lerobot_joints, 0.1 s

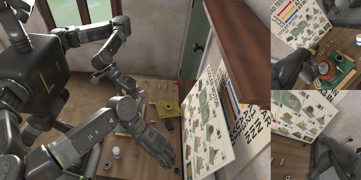R joints 106 48 -98 103 63 -80 77, 550 -245 164, 0 0 -100, 94 -34 0, 96, tips 15 -19 119, 21 113 120, 4 113 121, -12 113 118, -27 105 101. L joints 97 27 -92 126 52 -85 87, 411 8 133, 7 -2 -100, -97 25 -7, 0, tips 18 -35 107, 18 -56 109, 6 -45 63, -10 -43 56, -22 -42 51. Torso joints 289. Base. Camera 546 -530 744, -13 70 -70, 99 15 -3
{"right_j1.pos": 105.7, "right_j2.pos": 48.5, "right_j3.pos": -98.3, "right_j4.pos": 102.8, "right_j5.pos": 62.8, "right_j6.pos": -79.9, "right_j7.pos": 76.7, "right_grip.pos": 100, "right_thumb_x.pos": 15.0, "right_thumb_y.pos": -18.7, "right_thumb_z.pos": 119.3, "right_index_x.pos": 20.9, "right_index_y.pos": 112.6, "right_index_z.pos": 120.3, "right_middle_x.pos": 3.6, "right_middle_y.pos": 113.3, "right_middle_z.pos": 121.4, "right_ring_x.pos": -12.5, "right_ring_y.pos": 113.3, "right_ring_z.pos": 118.0, "right_little_x.pos": -27.1, "right_little_y.pos": 105.4, "right_little_z.pos": 101.4, "left_j1.pos": 96.9, "left_j2.pos": 27.2, "left_j3.pos": -91.7, "left_j4.pos": 125.6, "left_j5.pos": 52.4, "left_j6.pos": -84.5, "left_j7.pos": 86.7, "left_grip.pos": 0, "left_thumb_x.pos": 17.8, "left_thumb_y.pos": -35.2, "left_thumb_z.pos": 107.2, "left_index_x.pos": 18.5, "left_index_y.pos": -55.5, "left_index_z.pos": 109.0, "left_middle_x.pos": 6.4, "left_middle_y.pos": -45.1, "left_middle_z.pos": 62.8, "left_ring_x.pos": -10.1, "left_ring_y.pos": -43.3, "left_ring_z.pos": 55.8, "left_little_x.pos": -22.0, "left_little_y.pos": -41.7, "left_little_z.pos": 50.6, "t1.pos": 289.4, "forward.pos": 0.0, "left.pos": 0.0, "turn_left.pos": 0.0}

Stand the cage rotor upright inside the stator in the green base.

{"right_j1.pos": 105.5, "right_j2.pos": 48.4, "right_j3.pos": -98.3, "right_j4.pos": 102.8, "right_j5.pos": 62.7, "right_j6.pos": -79.8, "right_j7.pos": 76.8, "right_grip.pos": 100, "right_thumb_x.pos": 15.0, "right_thumb_y.pos": -18.7, "right_thumb_z.pos": 119.3, "right_index_x.pos": 21.2, "right_index_y.pos": 113.1, "right_index_z.pos": 119.7, "right_middle_x.pos": 3.6, "right_middle_y.pos": 113.2, "right_middle_z.pos": 121.5, "right_ring_x.pos": -12.5, "right_ring_y.pos": 113.0, "right_ring_z.pos": 118.2, "right_little_x.pos": -28.0, "right_little_y.pos": 108.6, "right_little_z.pos": 98.9, "left_j1.pos": 96.1, "left_j2.pos": 27.1, "left_j3.pos": -92.8, "left_j4.pos": 125.3, "left_j5.pos": 50.9, "left_j6.pos": -83.6, "left_j7.pos": 87.1, "left_grip.pos": 0, "left_thumb_x.pos": 21.3, "left_thumb_y.pos": -59.0, "left_thumb_z.pos": 90.5, "left_index_x.pos": 24.5, "left_index_y.pos": -33.0, "left_index_z.pos": 89.8, "left_middle_x.pos": 6.4, "left_middle_y.pos": -44.4, "left_middle_z.pos": 62.6, "left_ring_x.pos": -10.2, "left_ring_y.pos": -43.5, "left_ring_z.pos": 55.6, "left_little_x.pos": -21.6, "left_little_y.pos": -41.7, "left_little_z.pos": 50.5, "t1.pos": 290.2, "forward.pos": 0.0, "left.pos": 0.0, "turn_left.pos": 0.0}
